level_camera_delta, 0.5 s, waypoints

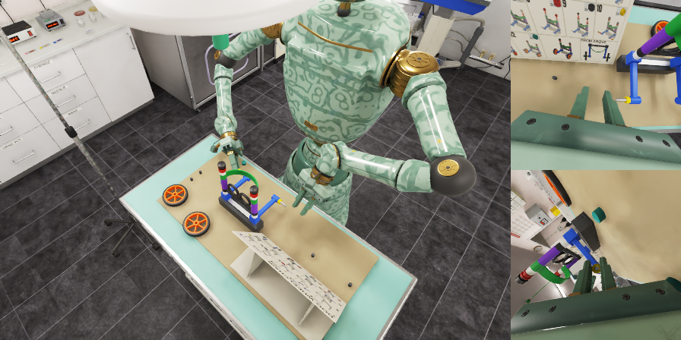R -92 894 708, 23 27 -93, 32 88 34, 15. L 126 829 499, -42 85 -31, -60 0 80, 27. Base. Camera 958, -2 78 62, 100 2 0

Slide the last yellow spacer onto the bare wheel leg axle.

R521500481500500500485 L500500501 B500500500
